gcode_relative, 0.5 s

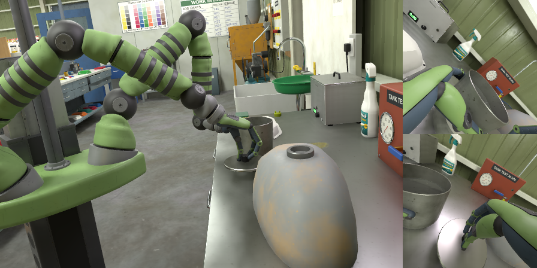R 479 419 943, 3 15 -99, 73 68 12, 18, tips 15 24 147, 24 55 144, 6 58 145. L 392 562 957, 92 -34 -20, -34 -94 0, 118, tips 17 24 142, 24 -112 143, 7 -112 144. Camera 1218 -343 1331, -75 61 -28, 65 75 -11

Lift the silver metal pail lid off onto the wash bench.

T1 G91 G1 X0.2 Y0.0 Z-22.0 A0.0 B0.0 C0.0 S3.3
T2 G91 G1 X-0.1 Y0.1 Z0.0 A0.0 B0.0 C0.0 S105.6
